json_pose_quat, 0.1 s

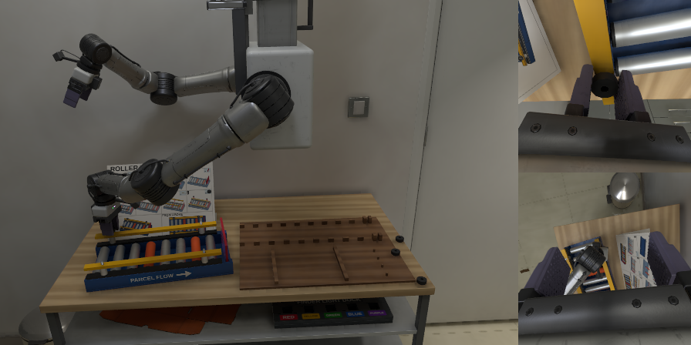R 635 -90 540, 50 0 -87, 0 -100 0, 94. L 573 -11 104, 0 0 -100, 21 98 0, 28. Base. Camera 95 1270 810, -2 -93 -37, -100 4 -3
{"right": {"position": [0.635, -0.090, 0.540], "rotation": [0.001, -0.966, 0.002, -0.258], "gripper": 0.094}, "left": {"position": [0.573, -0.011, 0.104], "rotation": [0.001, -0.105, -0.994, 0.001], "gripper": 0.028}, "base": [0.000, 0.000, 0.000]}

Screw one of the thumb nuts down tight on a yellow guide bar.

{"left": {"position": [0.572, -0.011, 0.104], "rotation": [0.002, -0.239, -0.971, 0.000], "gripper": 0.043}}
